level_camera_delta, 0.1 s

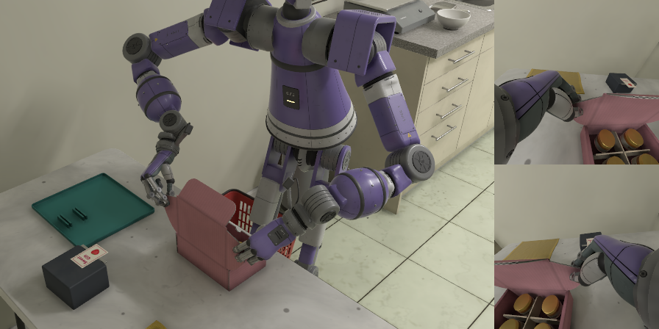R -200 898 1220, 36 74 -57, -82 -3 -57, 0, tips 15 38 124, 25 50 125, 8 51 125, -10 41 58. L -1 898 1025, -57 74 35, 56 4 83, 0, tips 15 -39 124, 23 -52 124, 6 -53 125, -10 -40 61. Base. Camera 1054, 1 54 84, 100 -2 0

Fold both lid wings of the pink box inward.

R502502501500515500500t503521492i496490496m498489495r500501498 L501502501501485500500t502480492i499507497m499511494r500499498 B500500500
